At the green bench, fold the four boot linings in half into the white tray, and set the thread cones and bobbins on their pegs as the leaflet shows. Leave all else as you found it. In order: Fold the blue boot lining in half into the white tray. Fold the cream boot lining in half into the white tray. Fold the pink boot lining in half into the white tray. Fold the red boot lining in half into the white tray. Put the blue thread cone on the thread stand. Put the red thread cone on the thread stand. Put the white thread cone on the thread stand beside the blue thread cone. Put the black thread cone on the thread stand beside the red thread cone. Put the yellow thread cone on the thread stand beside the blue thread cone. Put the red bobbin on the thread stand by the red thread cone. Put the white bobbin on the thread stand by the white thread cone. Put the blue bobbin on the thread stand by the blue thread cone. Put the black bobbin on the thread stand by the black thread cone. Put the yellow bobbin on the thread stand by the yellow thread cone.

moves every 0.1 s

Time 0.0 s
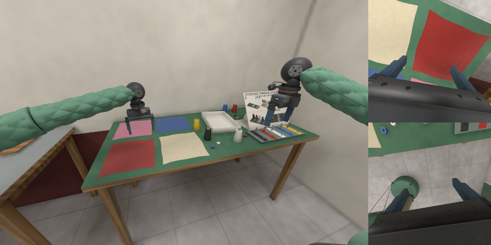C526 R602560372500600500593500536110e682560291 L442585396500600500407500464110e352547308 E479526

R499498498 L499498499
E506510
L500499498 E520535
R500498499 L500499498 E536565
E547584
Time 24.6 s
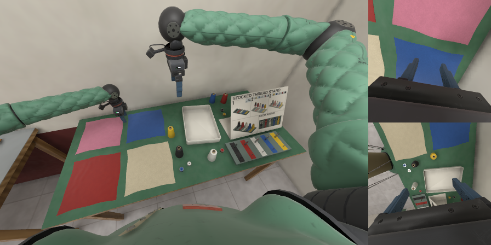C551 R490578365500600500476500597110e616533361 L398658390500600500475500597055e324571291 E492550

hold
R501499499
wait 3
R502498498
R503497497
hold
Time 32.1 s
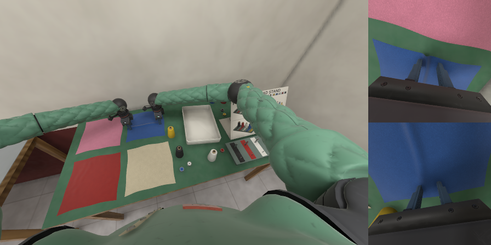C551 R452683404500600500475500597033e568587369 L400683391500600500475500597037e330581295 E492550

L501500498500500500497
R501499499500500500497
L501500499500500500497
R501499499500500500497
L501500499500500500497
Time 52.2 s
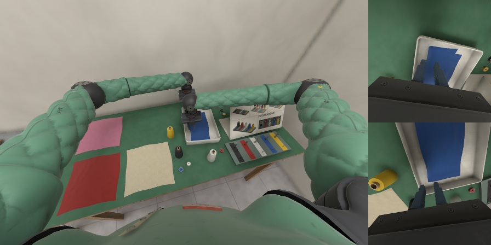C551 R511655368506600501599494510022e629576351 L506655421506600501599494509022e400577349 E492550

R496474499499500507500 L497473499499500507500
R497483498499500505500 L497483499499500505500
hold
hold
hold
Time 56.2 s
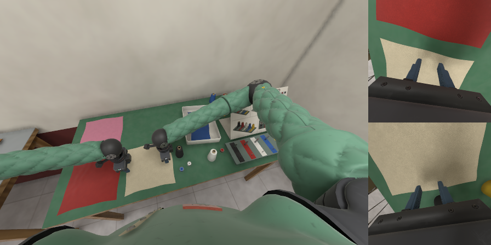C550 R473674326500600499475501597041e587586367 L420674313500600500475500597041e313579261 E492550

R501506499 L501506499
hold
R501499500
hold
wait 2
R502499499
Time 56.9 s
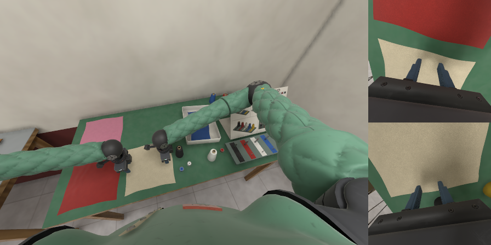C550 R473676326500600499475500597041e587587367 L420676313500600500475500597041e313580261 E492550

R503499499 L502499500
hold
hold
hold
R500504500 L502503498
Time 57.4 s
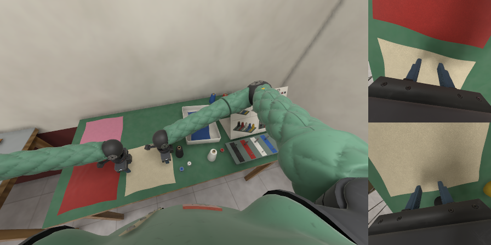C550 R473676326500600500475500597041e587587367 L420676313500600500475500597041e313580262 E492550

R500508499e496503500 L502508498
R501510499 L502510498
R501510499 L501510498
R501509499 L501509499
R501507499 L501506499
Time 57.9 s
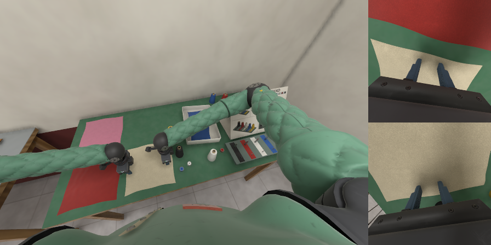C550 R473681326500600499475500597041e587590366 L421682313500600500475500597041e314583262 E492550

R501505499 L501504499
R501503499 L501503499
R501501499
hold
hold
R501500499500500500497 L501501499500500500497
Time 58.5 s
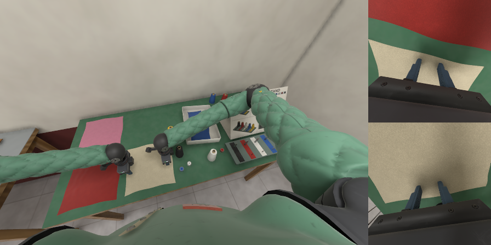C550 R473683326500600500475500597041e586591366 L421683313500600500475500597041e314583263 E492550

hold
hold
R501500499500500500497 L501500499500500500497
hold
R501500499500500500497 L501500499500500500497
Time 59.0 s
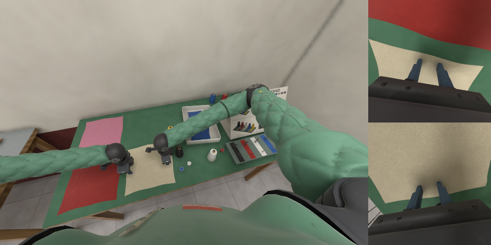C550 R473683326500600500475500597034e586591366 L421683313500600500476500597035e314583263 E492550

hold
R501500499500500500497 L501500499500500500497
hold
R501500499500500500497 L501500499500500500497
hold
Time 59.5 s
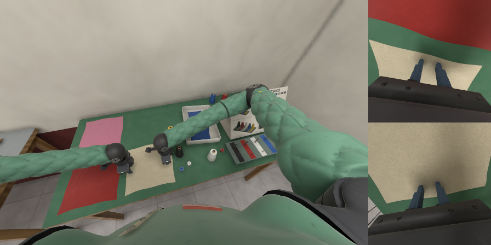C550 R473683326500600500475500597030e586591366 L421683313500600500476500597031e314583263 E492550

R501500499500500500497 L501500499500500500497
hold
R502500499500500500497 L501500498500500500497
hold
R501500499500500500497 L501500499500500500497
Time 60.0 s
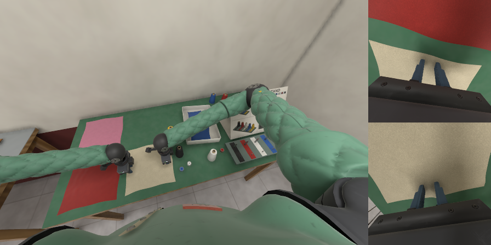C550 R473683326500600500475500597023e586591366 L421683313500600500476500597024e314583263 E492550

hold
R501500499500501500497 L501500499500500500497
hold
R501500499500500501497 L501501498500500500497
hold
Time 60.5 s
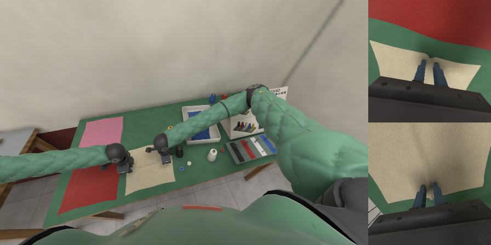C550 R473683326500600500475500597018e586591366 L421683313500600500476500597020e314583263 E492550

R502500500500500500497 L501500499500500500497
hold
R501500500500500500497 L501501499500500500497
hold
R501500499500500500497 L501500499500500500497
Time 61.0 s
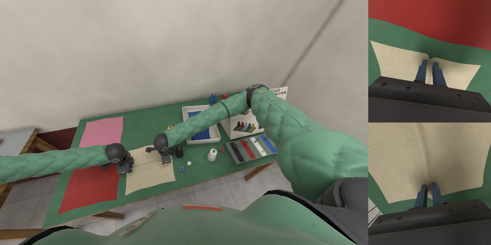C550 R473683326500600500475500597011e586591366 L421683313500600500476500597014e314584263 E492550

hold
R501500499500500500497 L501501499500500500497
hold
R502500499500500500497 L501500499500500500497
hold
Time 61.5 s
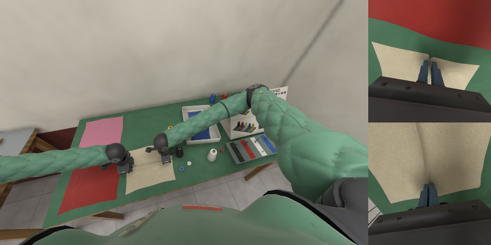C550 R473683326500600500475500597002e586591366 L421683313500600500476500597009e315584263 E492550

L501501499500500500497
hold
L500500499500500500497
hold
hold
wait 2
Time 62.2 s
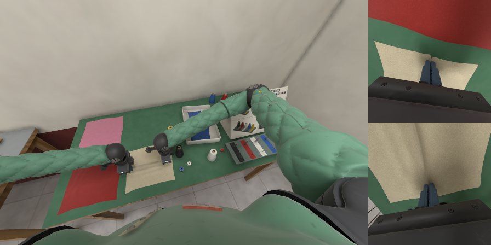C550 R473683326500600500475500597002e586591366 L421683313500600500476500597002e314583263 E492550

R501493499 L501493499500499500506
R501484499 L501485499e499493502
R501474499 L500474499e497486501
R502466499 L500466499
R501456500e501474507 L501456499
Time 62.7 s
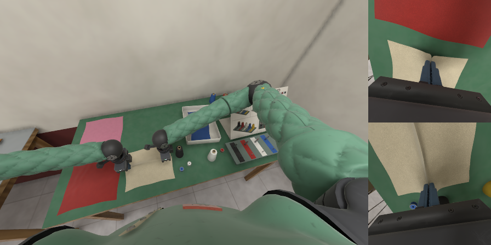C550 R473673326500600500475500597002e587585367 L421673312501600500475500597002e313578261 E492550

R501451500e501470508 L501451501500501501500
R499448504500501500500 L499448506
R498448507500502500500 L496448511500502500500
R496451512500504500500 L494451518499504500500
R494453515500504500500 L493453523500504500500
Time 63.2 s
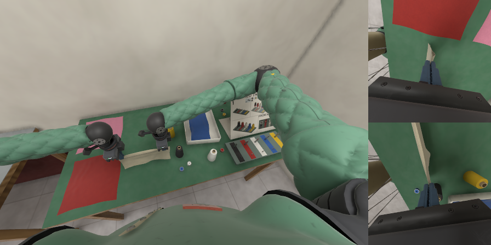C550 R472646330500600500478500598002e588570371 L419646318500600500479500598002e310568260 E492550

R493457518500505500500e498473504 L492456526500504500500
R494457519500505499500 L492457528500505501500
R497459519500506500500 L495459531500507501500e503483517
R501463519500508500500 L499463534500508500500
R510470519500511500500 L509469539500510500500
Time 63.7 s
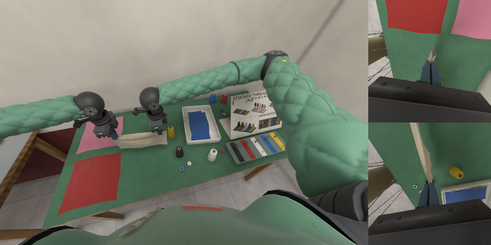C550 R469627339500600500488500599002e590556372 L416627332500600500488500599002e311559265 E492550

R519479518500513500500 L518479542500513500500
R526489516500514500500 L525488543501514501500
R529494515500515500500 L530494543501515501500
R529498513500515500500 L532498541500515500500e527503551
R527498512501515500500 L532498540500515500500e527499548
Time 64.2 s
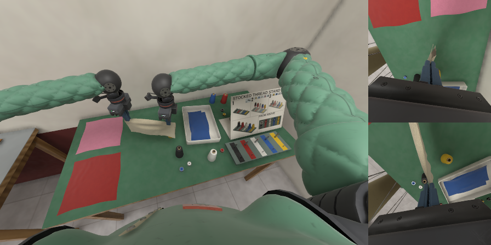C550 R481619349500600499516501599002e605553367 L428619357500600499516501599002e322559290 E492550

R526498512501515500500e525497490 L532497539501515500500
R526498512500514499500 L533497539501514500500
R525497513500514499500 L534497539501514500500
R525498513500515500500 L535498538501515500500
R526499512500515500500 L538499538501515500500e539501542
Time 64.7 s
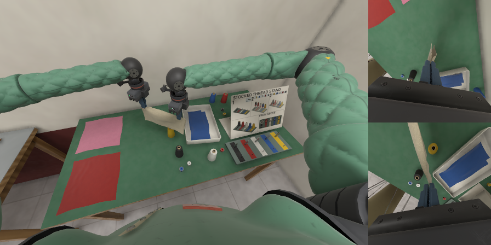C551 R494617356500600500542500591002e619551361 L446617378500600500542500591002e338558313 E492550

R525499511500514500500 L538499535501514500500
R524500510500515500500 L539499533501515500500
R524502508500515500500 L540501531501515500500
R524500508500515500500 L542500531501515500500
R525500507500515500500 L543500529500515500500e546502533
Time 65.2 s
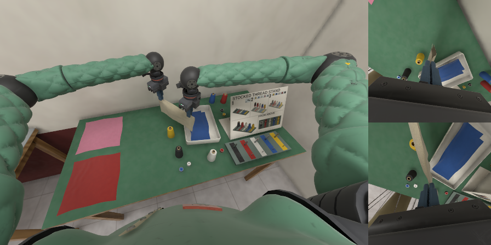C551 R507619362500600500565500576002e632552353 L467619397500600500566500575002e359560331 E492550

R524501506500515500500 L544501526500515500500e546501530
R524502506501515500500 L545501524501515500500e546503527
R524502505501515499500 L546503522501515500500e549505526
R523503504500515499500 L546504520501515500500e550506524
R523503504500515500500 L547503519501515499500e551506522
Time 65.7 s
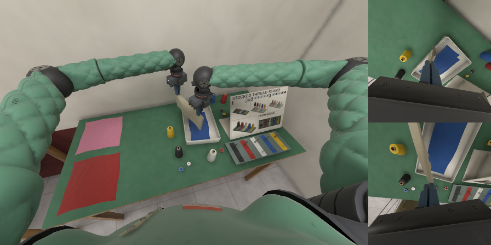C551 R520621365500600500584500554002e643553344 L491621410499600500584501554002e382559345 E492550

R523503504500515500500 L547503517501514499500e552505520
R523503504500515500500 L549503516501515500500
R523504504500515500500 L549504515501515500500
R522504505500515500500 L548503515500515499500
R521504506500514500500 L547504514500514499500e557506511
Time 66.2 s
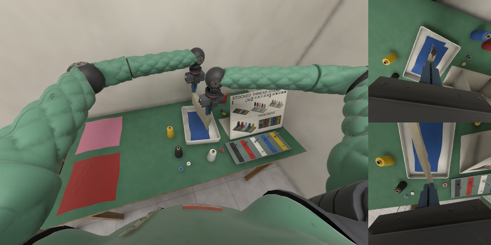C551 R532623368500600500596500529002e653554335 L517623419500600499596500529002e408561354 E492550

R522509506500514499500 L547509512501514500500e559505509
R522515506500512499500 L545514510501513500500
R519522504500509500500 L535522507501509500500
R514527503500505500500e506508493 L524526505501505500500
R510528501 L515528502
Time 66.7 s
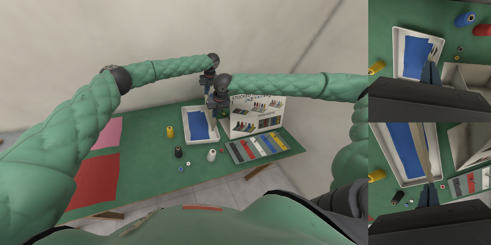C551 R543634372500600499599500510002e658557328 L538634425499600499600501510002e431565356 E492550

R507523500 L508524500
R505518499 L504518499
R503512499 L503511499501500499500
R501506499 L501505499
R500501498
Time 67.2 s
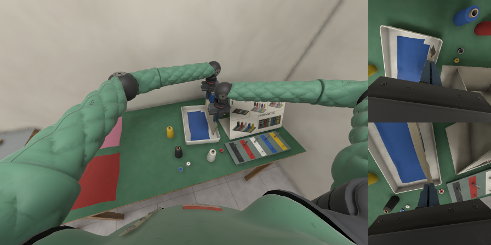C551 R546643372500600500599500511002e660561326 L541643425500600500600500510002e435571355 E492550

hold
hold
hold
hold
R498498499
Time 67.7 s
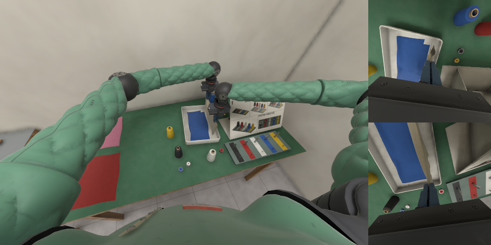C551 R546643372500600500599500510002e660561326 L541643425500600500600500510002e435571355 E492550

R497498499 L498498498
hold
L498498499
hold
hold
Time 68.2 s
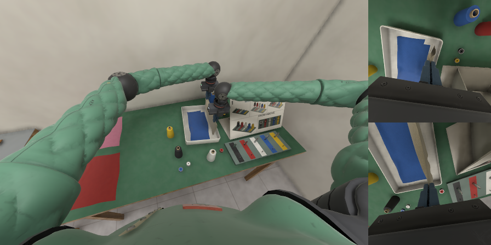C551 R545643372500600500599500510002e659561326 L541643425500600500600500510002e434571355 E492550

hold
hold
hold
hold
hold
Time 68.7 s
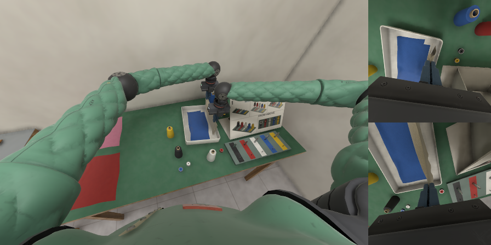C551 R545643372500600500599500510002e659561326 L541643425500600500600500510002e434571355 E492550

hold
hold
hold
R497503498 L497502498
R495507498 L495507498
R492512498 L492512498e506508499
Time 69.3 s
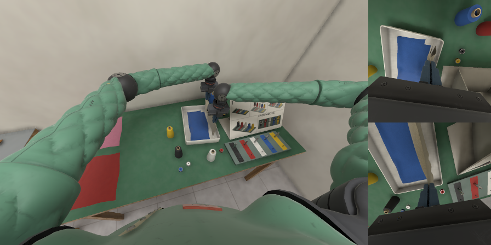C551 R545645372500600500599500510002e658562327 L540645425500600500600500510002e434572355 E492550

R490514498501501499500 L489514498500500499500
R488515497 L487515498500500498500
R485515496500500498500 L485515497500500498500
R484513497500500497500 L485512497501500497500
R483511497500500497500e479507519 L483510498501500497500
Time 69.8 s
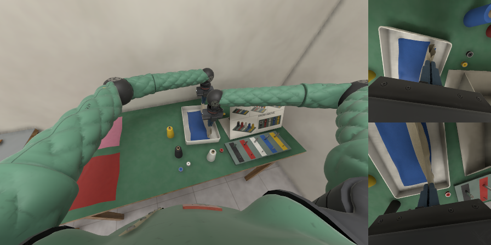C551 R539653371502600500599498510002e652566333 L534653424502600500600498510002e427576354 E492550

R483510497501500497500 L482510497500500497500
R483510497501500496500 L483510497500500497500
R483510497500500496500 L483510497501500496500
R483511497500500496500 L484511497501500496500
R483512497501500496500 L483512497500500496500e489512495
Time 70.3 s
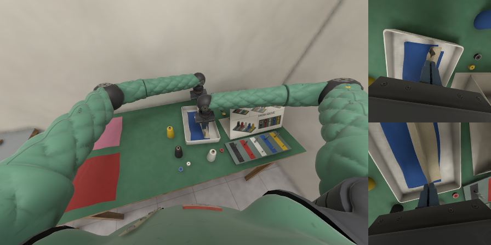C551 R530660370510600501599490510002e642570342 L525660423509600501599490510002e416582351 E492550

R484512497501500496500 L484512497500500495500e489512495
R485511497500500495500 L485511497501500495500
R485512497500500495500 L484512498501500496500
R485513497501500496500 L485513498501500496500
R486513497501500496500 L486513497500500496500
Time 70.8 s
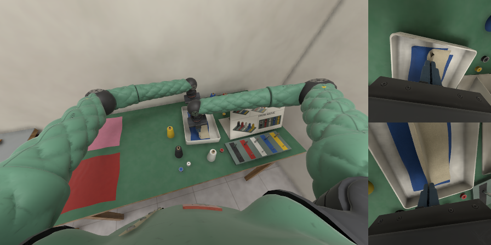C551 R522667369518598502598482510002e631575349 L517667423517598502598483510002e407587348 E492550

R485514497501500496500e475509513 L486513497500500496500
R486514498500500496500 L486513498501500496500
R488513498500500497500 L488513498501500496500
R490511497500500498500 L490512498
R492509498501500498500 L491509498500500498500
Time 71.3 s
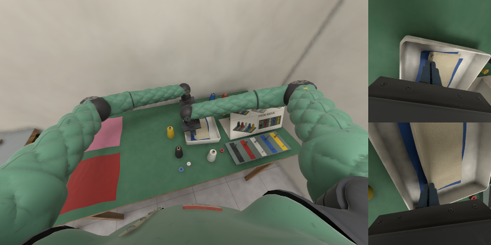C551 R516675369524597502597476510002e621580354 L511675422524597502597476509002e400593344 E492550

R493507498 L494507498
R495506498500500499500 L495505499501500499500
R496504498 L496503499501500499500
hold
hold
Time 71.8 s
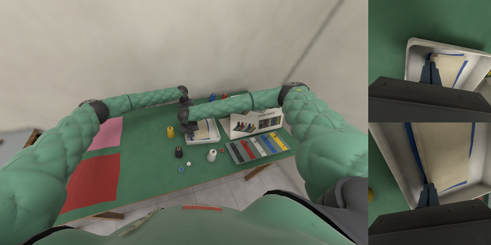C551 R514679368525597502596475509002e617582356 L509678422526597503596474509002e398595342 E492550

L499499499
hold
R499498499500500499520 L499499499500500500520
hold
hold
R500499499
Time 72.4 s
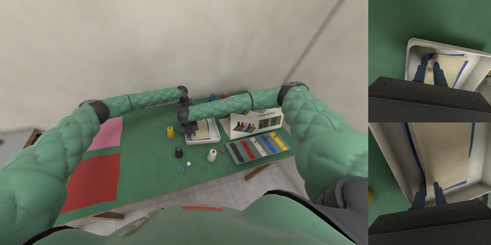C551 R514679368526597502596474510022e617582356 L509679422526597503596474509022e398595342 E492550

hold
hold
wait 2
R499498499
R499495499500500501500 L499495499
R498491499 L498491499500500501500
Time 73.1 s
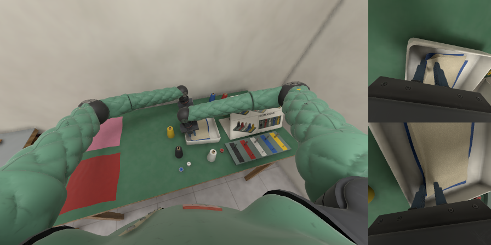C551 R514678368525597502596475510022e618582355 L509678422525597503596474509022e398595342 E492550

R497487498500500502500 L497486498500500502500
R496483498500500502500e501493502 L497482498500500502500
R496478499500500503500e504490501 L496477498500500504500e506487507
R495474499500500505500e508490498 L495474499499500505500e507482509
R496469498499500508500e513490495 L496468499499500507500
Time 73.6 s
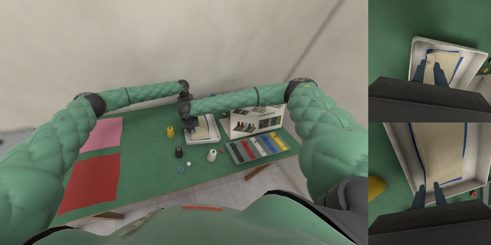C551 R512667368518598502598482510022e621577355 L507667422519598502598481509022e397587345 E492550

R496468498499500509500e517491493 L497467498499500509500
R496465499499500510500e518490492 L497464498499500511500
R496466499499500510500e517490492 L495465498499500511500
R497472499499500508500 L496471499499500508500
R496479498500500506500 L497478499499500506500
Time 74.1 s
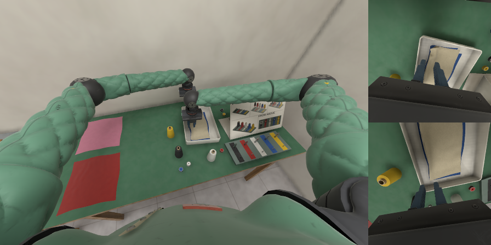C551 R510652368503600500599497510022e630571351 L505652421503600501600497510022e400574350 E492550

R497489498500500503500 L498489499
hold
R499499499
hold
L499498498
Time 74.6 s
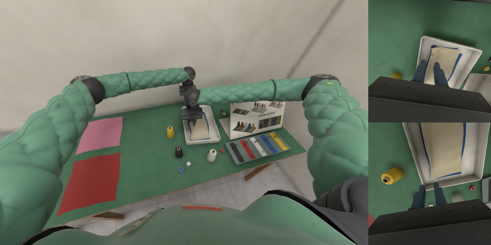C551 R510649368500600500599500510022e632570350 L505649421500600500600500510022e401572350 E492550

hold
hold
R500499498
hold
hold
hold
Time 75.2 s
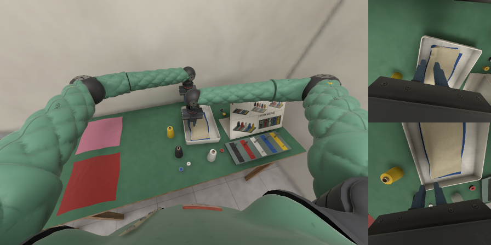C551 R510649368500600500599500510022e632570350 L505649421500600500600500510022e401572350 E492550

R493498499500498500519 L489498498500497500519
R487497498500495500500 L477498497500495500500
R479496497500491500500 L463497496500492500500
R474496497500489500500 L455496494500489500500
R472496497500489500500e473500515 L451496492500488500500e466500487
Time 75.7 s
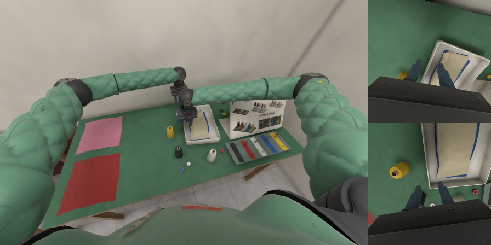C551 R501648367500600500597500524041e625571354 L488648420500600500597500523041e389572346 E492550

R473496497500489500500 L451497491500488500500e467499486
R473496498500488500500 L452496491500488500500e467500484
R473496498500488500500 L452496491500489500500e468501483
R473496499500488500500 L452496490500489500500e468500482
R472496499501488500500 L452496490500488500500
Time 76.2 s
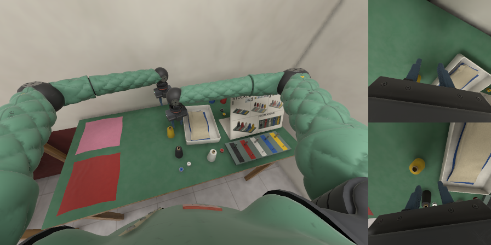C551 R488647367500600499590500543041e612570361 L465647416500600500591500542041e368570336 E492550

R471497500501489500500 L453496490500488500500
R471497500500488500500 L452496489500488500500
R471496500500488500500 L451497488500488500500
R471496501500488500500 L452497488500488500500e474499479
R471497501500488500500 L454497487499488500500e476496480
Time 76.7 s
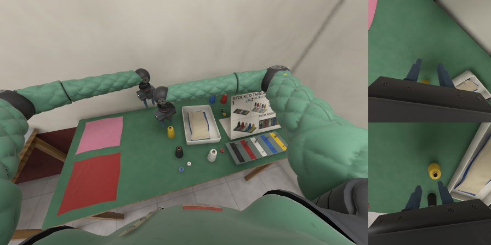C551 R471646368500600500577500563041e598570367 L438646410500600501578499563041e350569323 E492550

R471497502500488500500 L454496487499488500500
R471498503500488500500e468499508 L455497487500488501500
R470498503500488501500 L454497486500488501500
R470498503501488501500 L454498486500488500500
R469498503501488500500 L454499485500488500500
